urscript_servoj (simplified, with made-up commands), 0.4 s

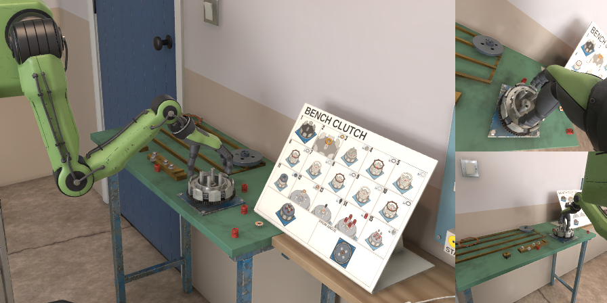R joints 4 5 122 -86 9, 483 -185 90, 4 1 -100, 99 -13 4, 83, tips 15 1 125, 21 99 126, 4 99 125, -12 101 122. Torso joints 714. Base. Camera -76 -1713 844, 34 85 -40, 93 -37 1
servoj([0.0641, 0.0854, 2.1260, -1.5084, 0.1617])
rq_move(34)
set_thumb([0.015, 0.001, 0.125])
set_index([0.021, 0.099, 0.126])
set_middle([0.004, 0.099, 0.125])
set_ring([-0.012, 0.101, 0.122])
set_torso([0.714])
set_base([0.000, 0.000, 0.0000])

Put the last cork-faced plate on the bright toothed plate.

servoj([0.0382, 0.0931, 2.1897, -1.4693, 0.1337])
rq_move(52)
set_thumb([0.015, -0.003, 0.124])
set_index([0.021, 0.087, 0.125])
set_middle([0.004, 0.086, 0.125])
set_ring([-0.013, 0.086, 0.122])
